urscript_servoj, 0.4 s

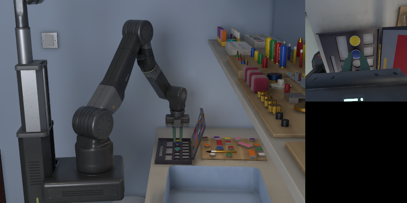R joints -50 49 88 2 39 -33, 430 355 38, 1 5 -100, 99 -14 0, 17. Torso joints 425. Base. Camera 182 -1568 731, 7 97 -25, 100 -7 -2
servoj([-0.8801, 0.8620, 1.5423, 0.0409, 0.6883, -0.5820])
rq_move(215)
set_torso([0.425])
set_base([0.000, 0.000, 0.0000])

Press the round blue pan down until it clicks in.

servoj([-0.8916, 0.8858, 1.5176, -0.0039, 0.7348, -0.5368])
set_base([0.000, 0.000, 0.0001])
